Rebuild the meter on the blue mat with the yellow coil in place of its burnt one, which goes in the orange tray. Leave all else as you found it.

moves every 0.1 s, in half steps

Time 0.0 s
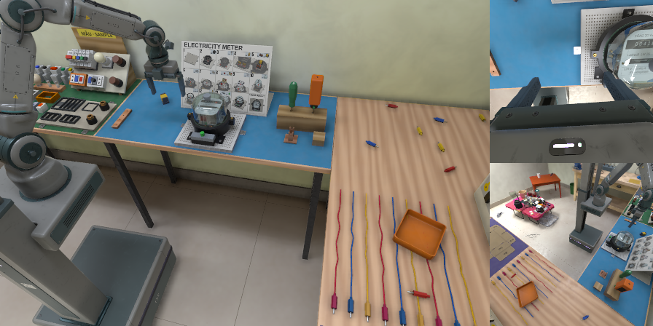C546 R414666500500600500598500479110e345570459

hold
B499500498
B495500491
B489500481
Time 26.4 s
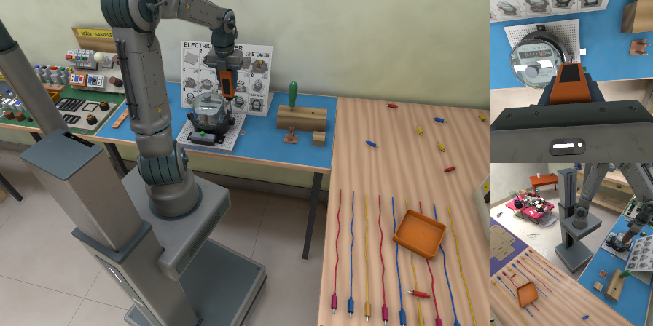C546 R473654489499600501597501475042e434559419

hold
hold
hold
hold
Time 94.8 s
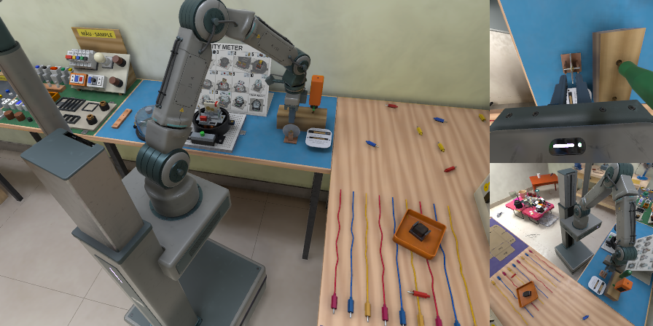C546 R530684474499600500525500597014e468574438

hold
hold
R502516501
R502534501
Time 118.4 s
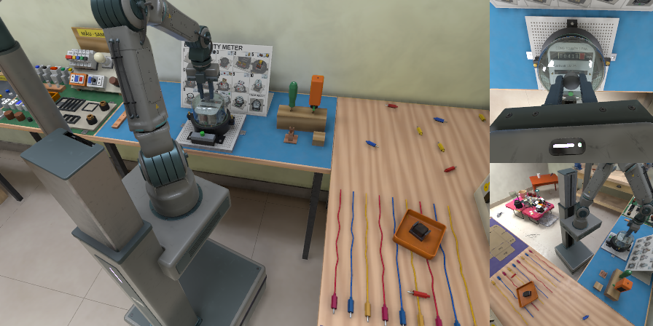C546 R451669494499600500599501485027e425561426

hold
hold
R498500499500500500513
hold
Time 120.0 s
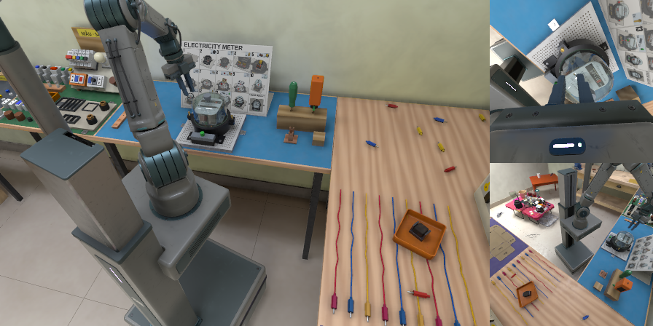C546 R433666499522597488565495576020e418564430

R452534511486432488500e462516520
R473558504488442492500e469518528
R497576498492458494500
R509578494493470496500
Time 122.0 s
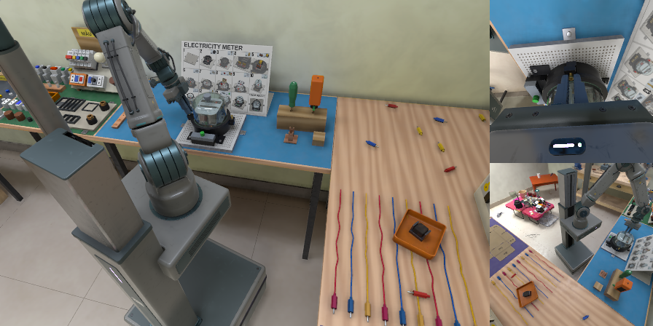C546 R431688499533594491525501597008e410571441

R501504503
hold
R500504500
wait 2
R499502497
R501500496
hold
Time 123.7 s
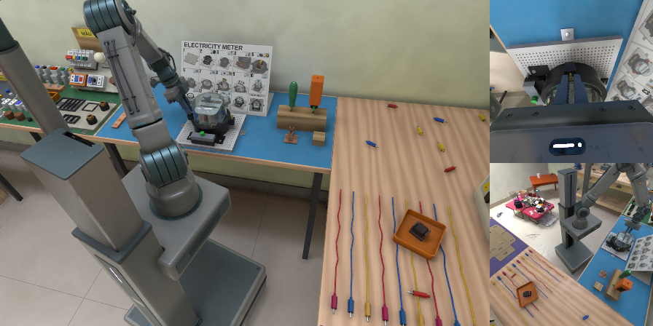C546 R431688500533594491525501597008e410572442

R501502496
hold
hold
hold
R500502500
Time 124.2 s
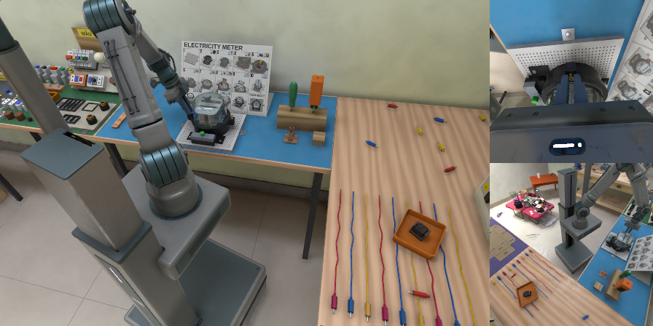C546 R431689499533594491525500597008e410571442

R498502499500500500512
R498502499
hold
hold
R500496500
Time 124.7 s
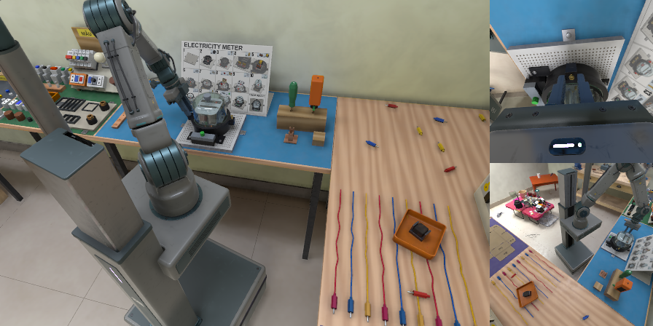C546 R431689499533594491525500597020e410572442

R493480503
R488458504
R488428504503500507500
R494406501503500514500
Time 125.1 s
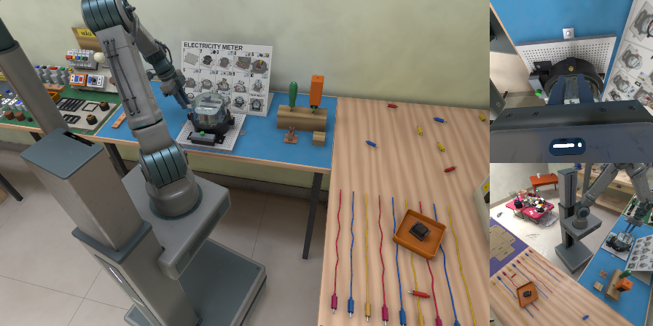C546 R428678500531595492525500597020e412568437

R525398495504500522500
R558410486505500525500
R593436476506500523500
R615462472504500522500
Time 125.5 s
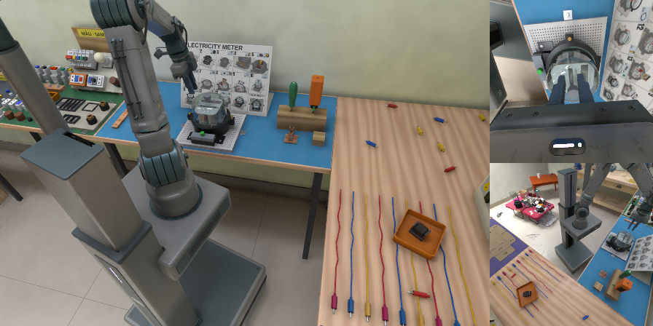C546 R442662497514599496524500597020e425560424

R625486471504500522500
R628504470504502522500e536498493
R621526470506500523500
R606548475506500523500
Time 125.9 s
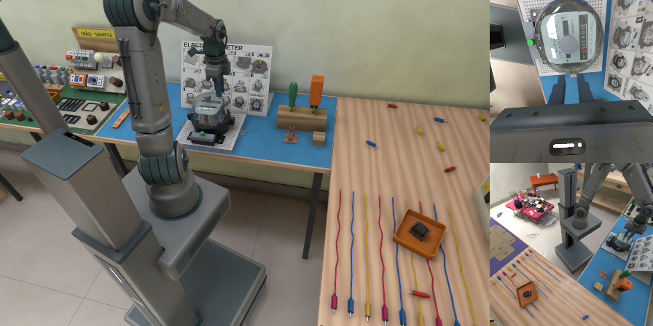C546 R467664490497600500525500597020e434560422

R571570485505500518500
R531584497503500514500
R499584504503500509500
R490576508503500507500
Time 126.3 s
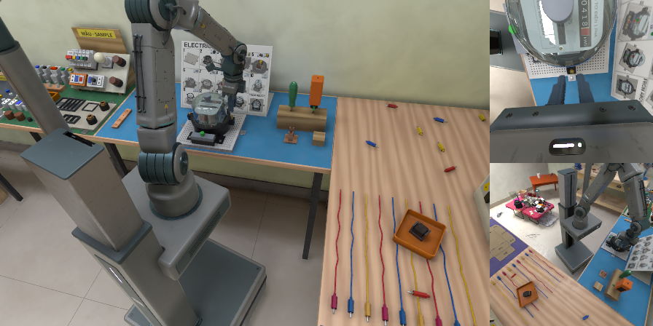C546 R474681490487599503526500597020e441564433

R489556505
R492538502
R496522499
R497510501500500500487
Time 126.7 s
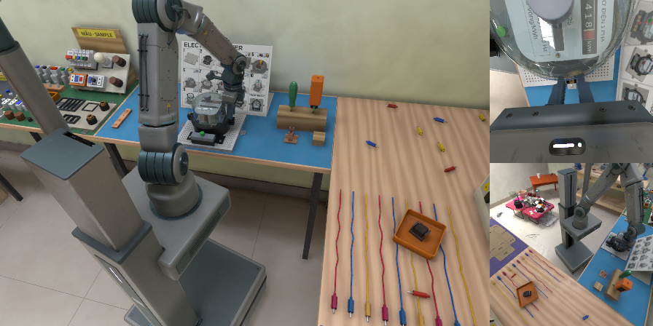C546 R472688490487599503525500597017e442567438

hold
R500500500
hold
R500500500500500500497
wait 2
R499500497
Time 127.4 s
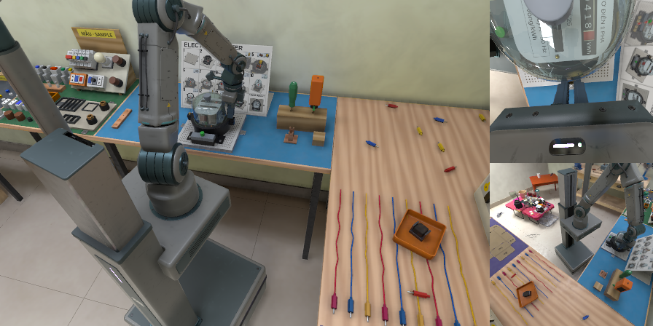C546 R472688490487599503525500597007e442567439

R501502496
R499502494
hold
R498502496
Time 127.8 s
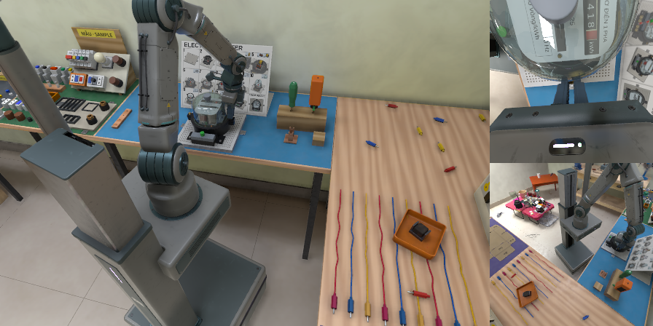C546 R472688489487599503525500597007e442567438

hold
R499504497
R500504500
R502502501
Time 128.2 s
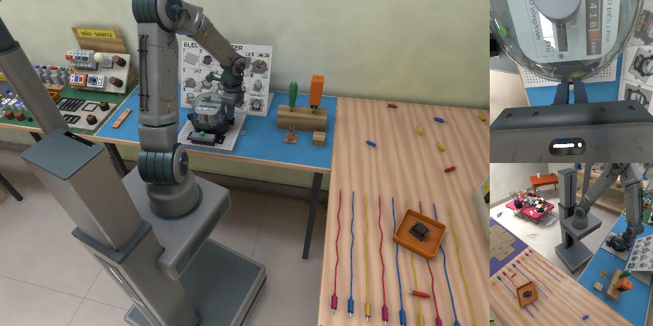C546 R472689489487599503525500597007e442567438

hold
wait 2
R500502500
R500504500500500500512
hold
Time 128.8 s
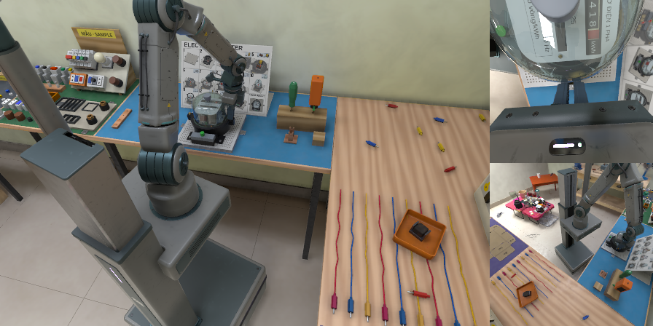C546 R472689489487599503525500597017e443567439

hold
hold
R500496500
R503478499e488494489
R506458499499500494500e481486478
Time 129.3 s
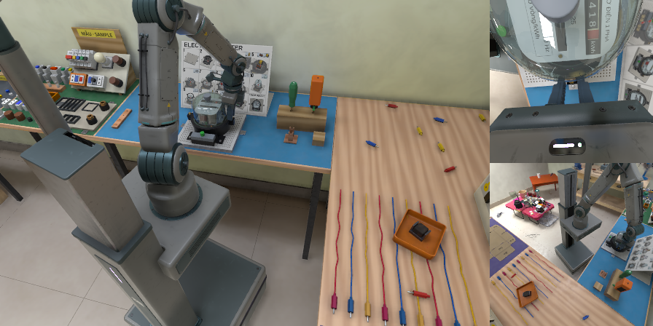C546 R472688489487599503525500597019e442567438

R509436497496500485500e471478461
R514422497494500477500
R512420496495500482500
R508428498498504492540
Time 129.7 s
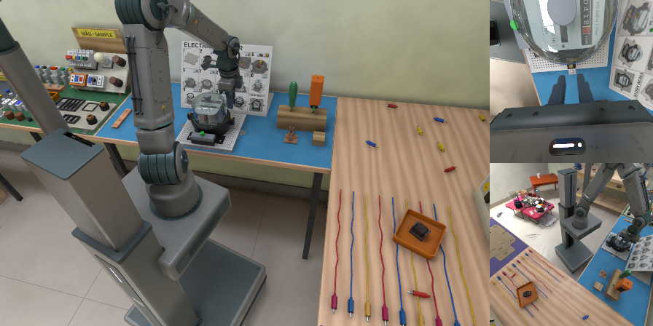C546 R474673489499600500525500597019e436562429

R519444501499518497540
R531458501500534500527
R547472502499554502500
R561478502500570500500
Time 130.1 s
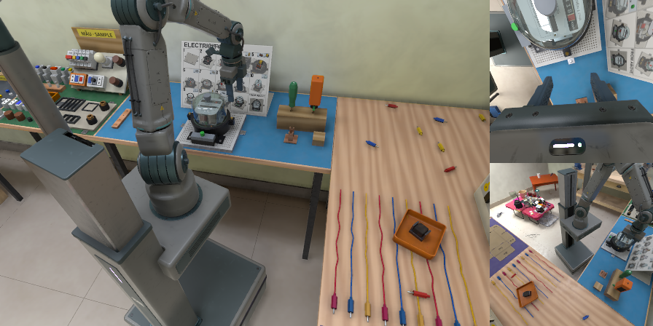C546 R480663489499600500547500588065e437561426

R570482504500578500500
R570482504500580500500e506514538
R572480505500582500500
R569480505500580500500
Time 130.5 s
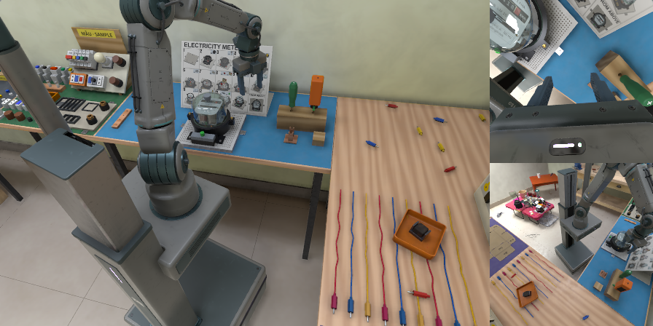C546 R495659490500600500588500548065e438564433

R570480504500580500500
R571482502500580500500
R570482504500580500500
R570482504500580500500e518532548
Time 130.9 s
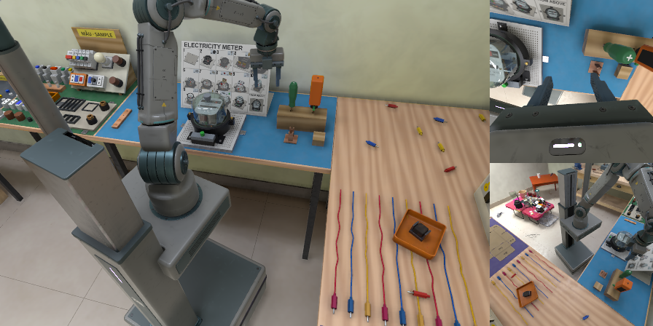C546 R509655490499600500600501492065e442568441

R570480504500580500500
R569480505498580499500
R570480504498582499500
R570482504500582500500
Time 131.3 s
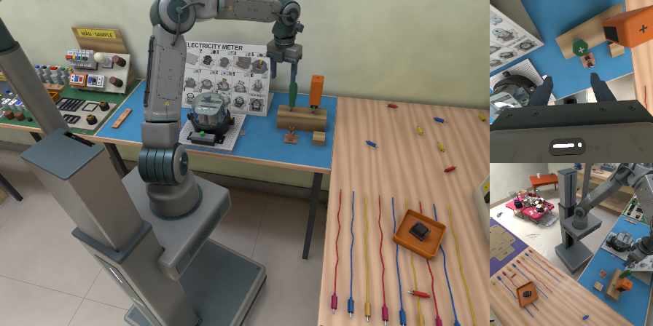C546 R524651491500600500579500438065e448576450

R570482504500580500500
R571482502500580500500
R570484504501580498500e550546533
R570484504501580498500
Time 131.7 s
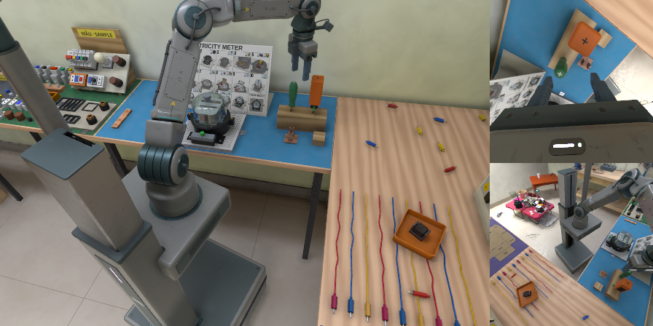C546 R539647492499600500532500405065e458584457

R563488504500574500500
R557492502500566500500
R543494500500550500500
R529496503501532498500
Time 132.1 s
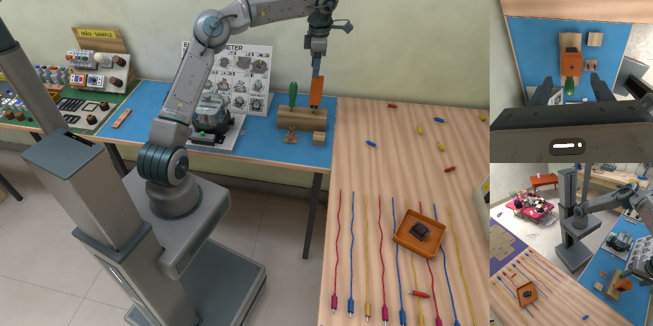C546 R550645492499600500485500401065e469593460

R514498500501516498500
hold
R500498500
R500498500500500500500
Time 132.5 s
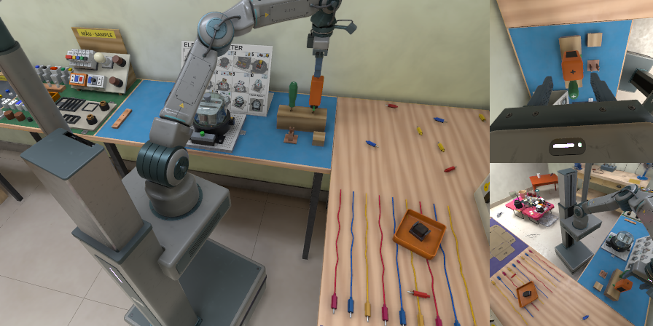C546 R552645492500600500478500402065e471594460

R500500500
R500504500
R502520497
R502540494
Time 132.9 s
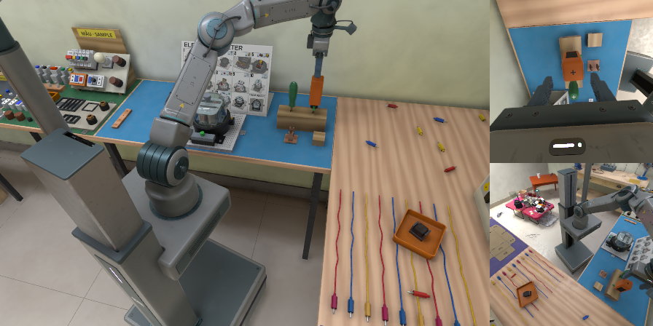C546 R553646492500600500478500402065e471594460

R502560494
R501570498e491518520
R500574500e493522522
R499572502e495522518
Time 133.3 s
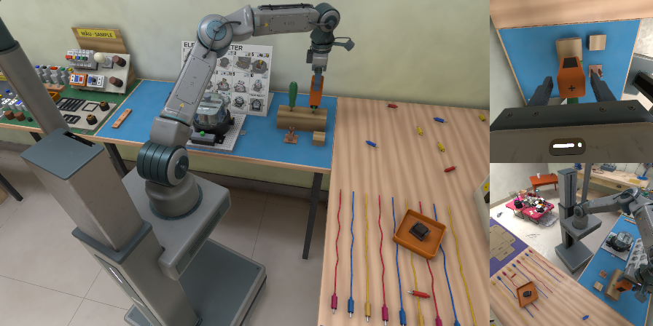C546 R553660491500600500478500402065e469597463

R500558500e498518513
R500542500
R500524500
R500510500
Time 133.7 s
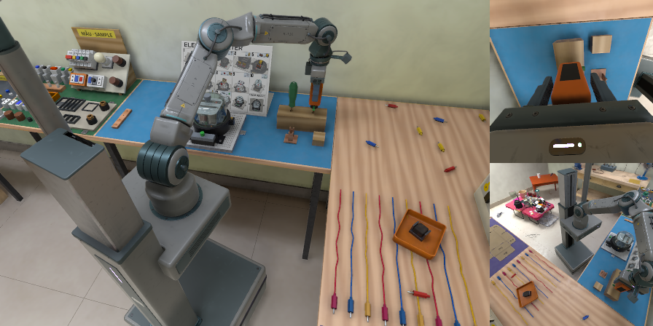C546 R553670491500600500478500402065e469600465

hold
R499500497500500500467
hold
R500500500
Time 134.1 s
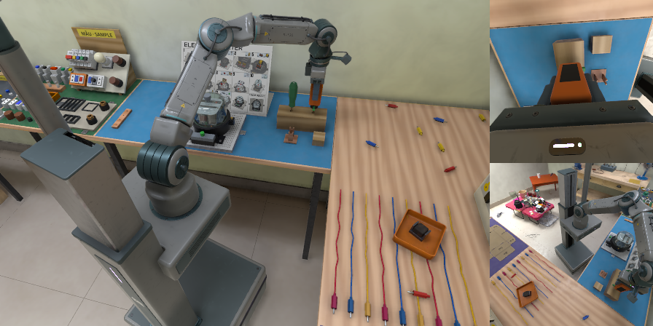C546 R553670491500600500478500402042e469600465

hold
hold
hold
R501490498
R501478498
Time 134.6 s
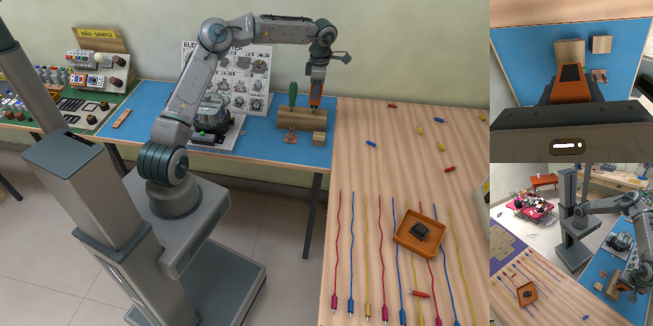C546 R553669491500600500478500402042e469600465

R499460497
R498446499
R500430500
R501426498
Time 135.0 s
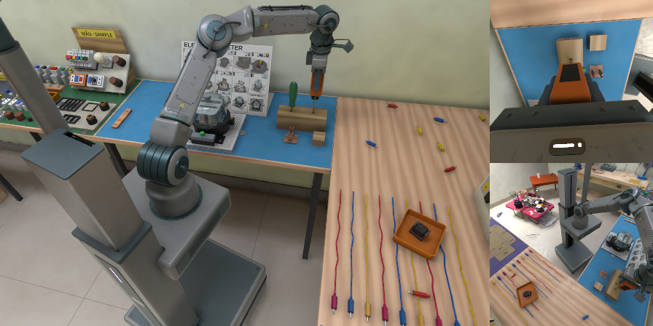C546 R553658491500600500478500402042e469597463

R498430496500498500500
R494440494500492500500
R486462486500474500500e485478490
R477484473500456500500e472470488
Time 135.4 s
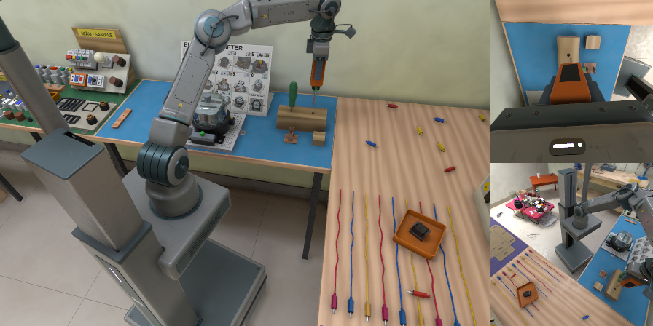C546 R551648489500600500490500400042e469592460

R468502462500442500500e462460482
R465508455500434500500e460454473
R462512453500432500500e462454470
R462512453500430500500
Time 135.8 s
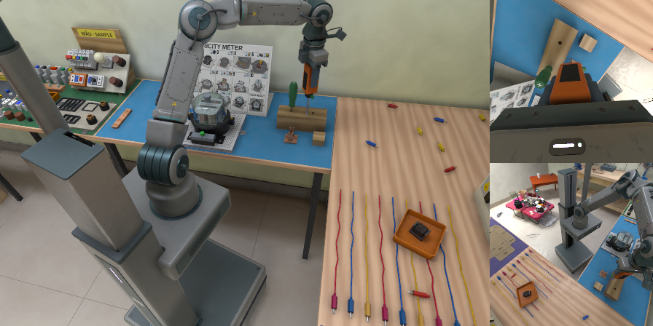C546 R544650480500600500536500407042e461583455

R462512453500430500500
R464512454499430502500
R464512454499430502500
R464514454500430500500
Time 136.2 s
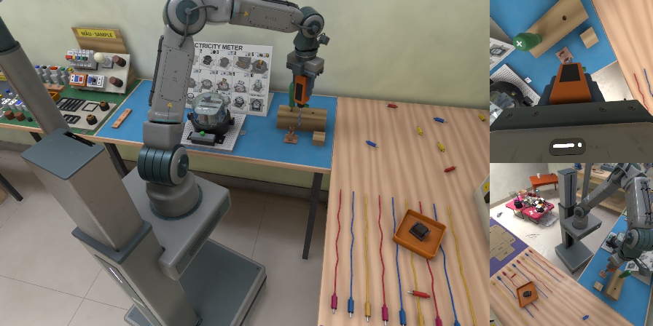C546 R536653470499600500577500436042e455574445

R464514454500430500500e479464452
R464516454500430500500e481468453
R462520455500430500500
R462520453500430500500
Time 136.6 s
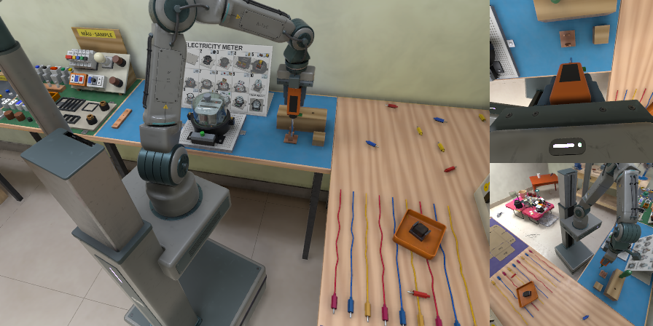C546 R528658461500600500598500482042e451567435

R463520451500430500500
R464520454500430500500
R464520454500430500500
R464520454500430500500
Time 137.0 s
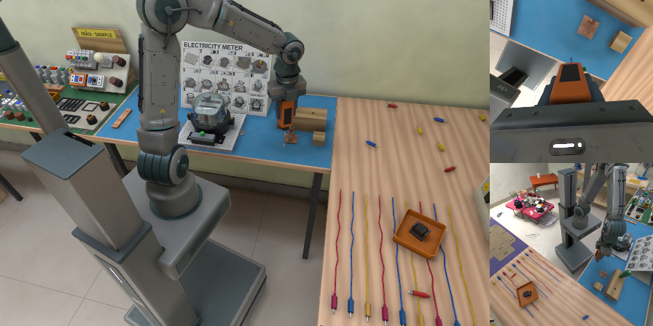C546 R520662451500600500595500532042e449562423

R464520454500430500500
R464524454500430500500
R465538455498432499500
R466556458498436499500
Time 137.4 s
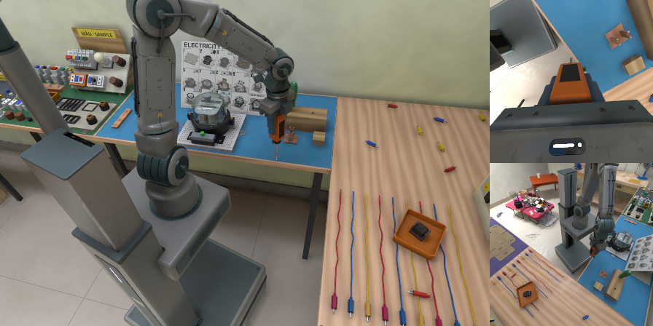C546 R513669441500600500568500574042e447559414

R470580463499442502500
R471598464499446502500
R476606467500452500500e543520548
R477596473502458501500e549524545
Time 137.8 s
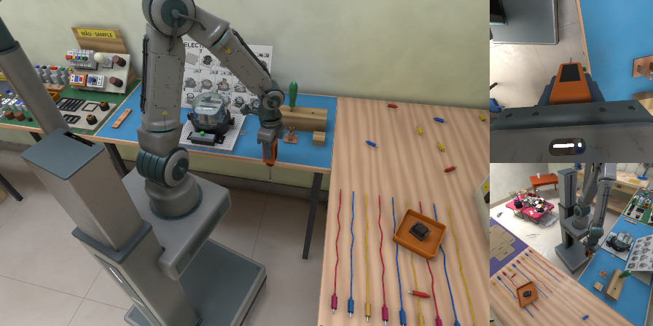C546 R507690434500600500537500593042e453561419

R485574480502470501500e548522532
R491550489500482500500e540516512
R497524508500492500500e527510503
R505506525e511508505
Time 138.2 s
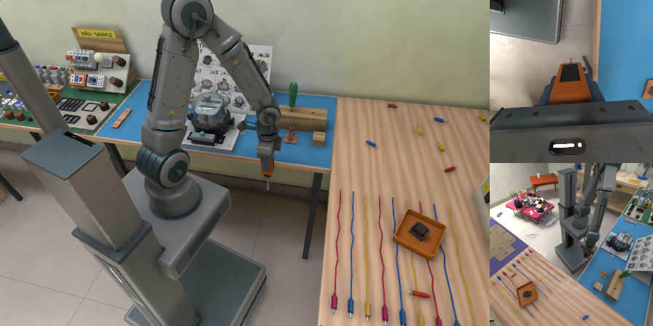C546 R505700434499600500525500597042e462565424

R508498527e502506511
R504496522
R505496518
R503498517
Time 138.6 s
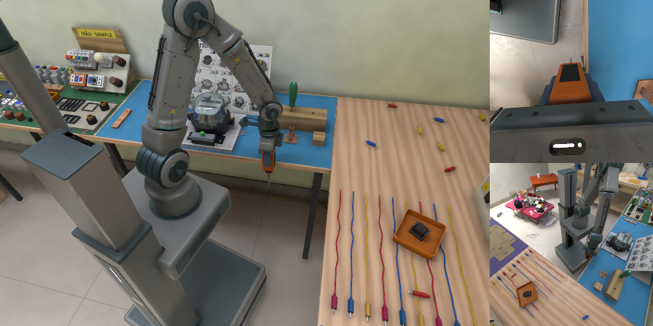C546 R506699438499600500525500597042e462566426

R503498514
hold
hold
hold
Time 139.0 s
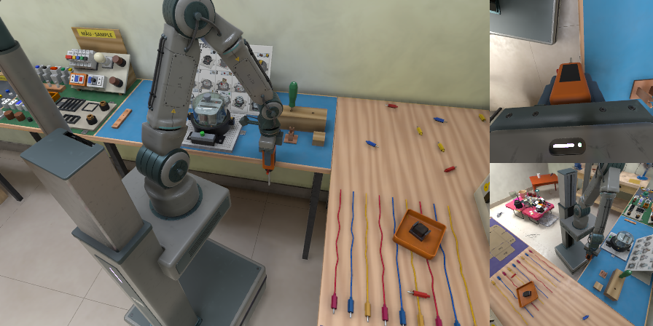C546 R507699439499600500525500597042e462566427

R496498481
R492494466
R487478469500506500500
R485458490500512500500
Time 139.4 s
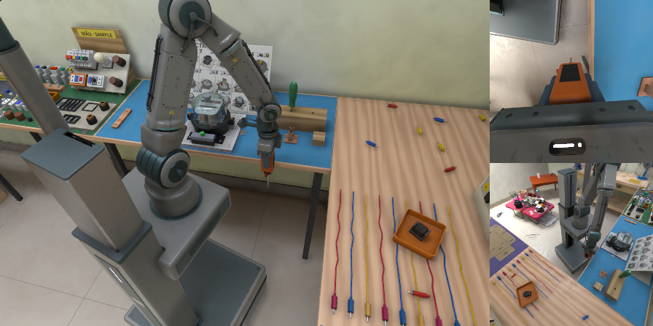C546 R505697434499600500528500596042e460564423

R480426515500522500500
R475400534500530500500
R473386544498536499500
R471388550498540499500
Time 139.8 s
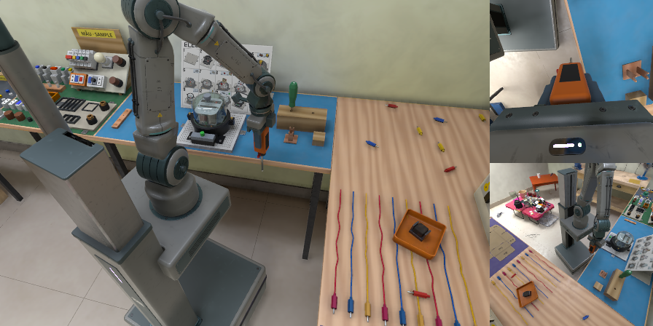C546 R500677442500600500548500588042e446558411

R467402560500548500500
R459418571500558500500
R453436581499566502500
R448446588499570502500
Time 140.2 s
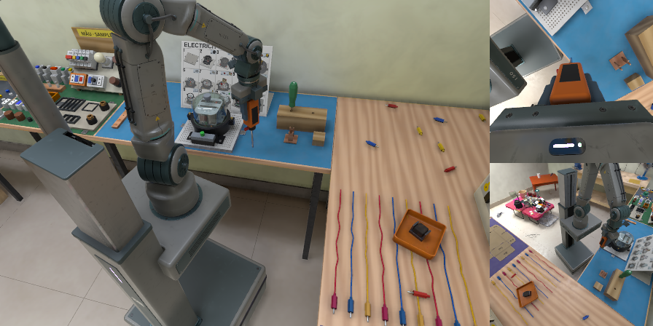C546 R491661457500600499580501560042e440556402

R447450590502572501500
R447450590502574501500
R447448590500574500500
R449452591500572500500
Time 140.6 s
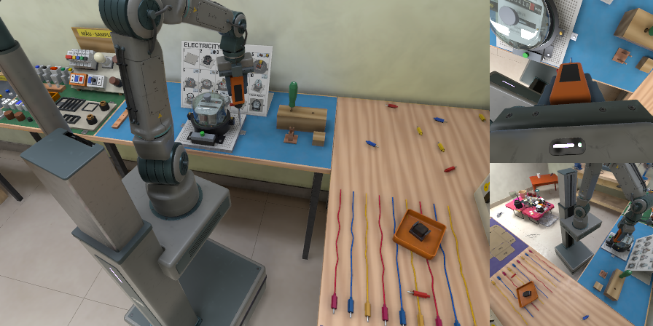C546 R480650476500600499599500512042e438556406

R450464585501568498500
R456478572503560499500
R473502547503540499500
R488522521502518501500
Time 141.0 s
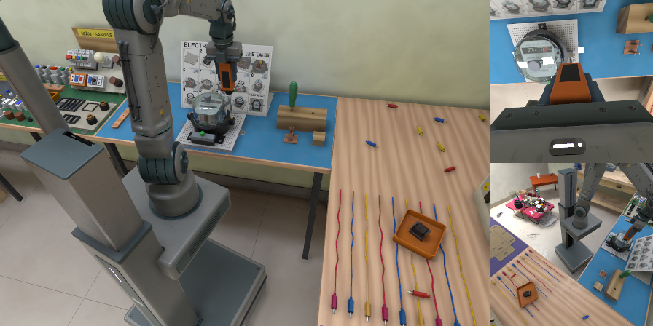C546 R473648489500600500597500476042e437557414

R498520503500506500500
hold
R500498500
hold
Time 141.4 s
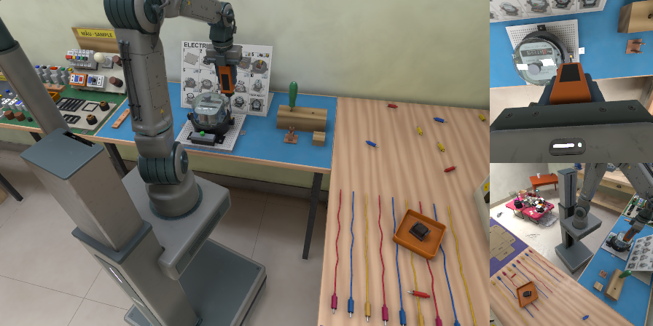C546 R473650489500600500597500475042e437558415

R500500500
R500506500
R500512500
R500516500
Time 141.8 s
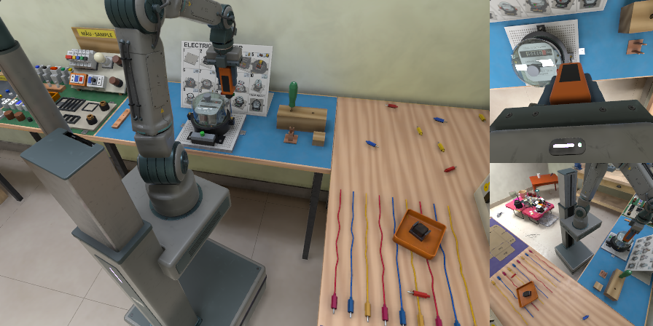C546 R473652489500600500597500475042e437558416

R500514500
R500512500
R500512500
hold
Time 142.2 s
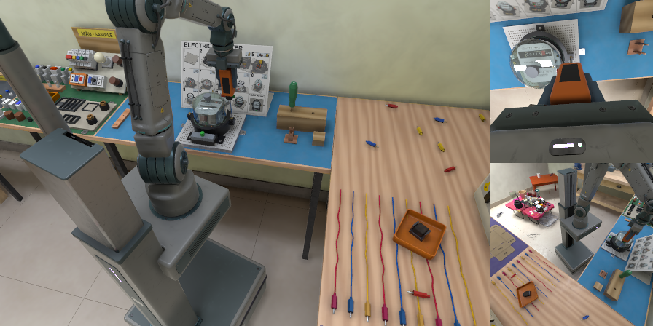C546 R473654489500600500597500475042e437558417

R500512500
hold
hold
hold
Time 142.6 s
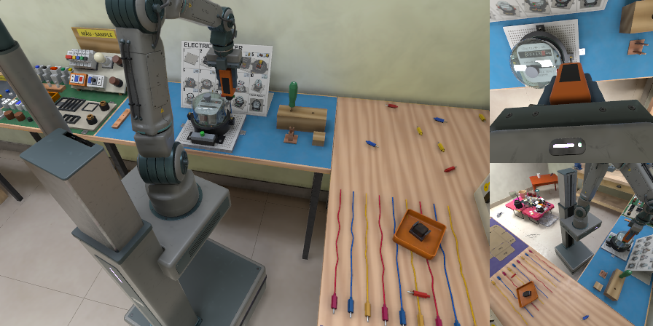C546 R473654489500600500597500475042e437558417

R500512500
hold
hold
hold
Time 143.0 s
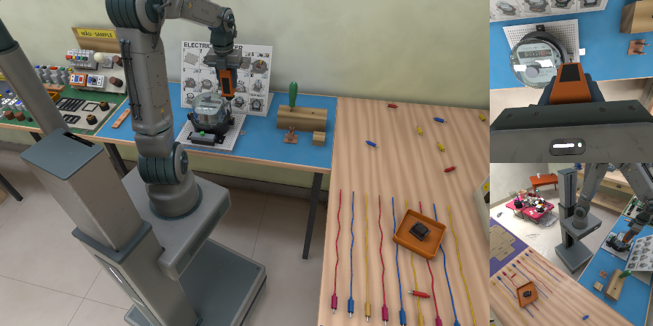C546 R473654489500600500597500475042e437558417

hold
hold
hold
hold
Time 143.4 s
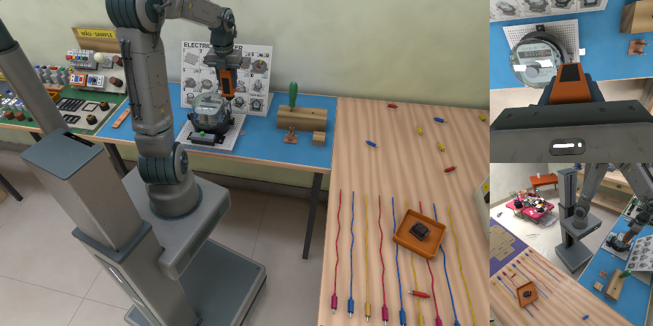C546 R473654489500600500597500475042e437558417

hold
hold
hold
hold
